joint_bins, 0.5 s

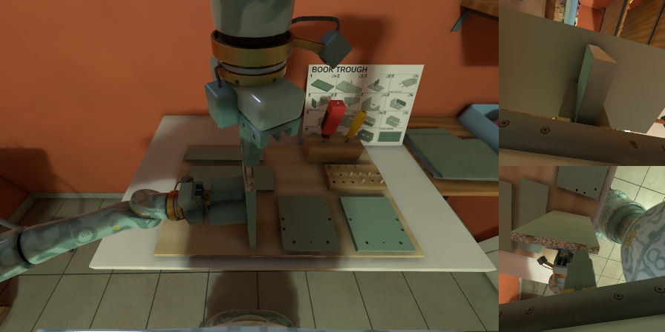R joints 133 14 -94 110 -87 100 -58, 335 -1 354, 0 0 -100, -87 -49 0, 0. L joints 41 51 -70 115 -25 30 146, 372 28 165, 10 -100 2, 0 2 100, 15. Torso joints 323. Base. Head 0 50. Camera 148 0 554, 64 0 -77, 0 -100 0

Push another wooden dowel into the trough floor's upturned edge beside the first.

123 128 127 136 125 121 138 0 128 128 128 128 128 128 128 0 128 128 128 128 128 128
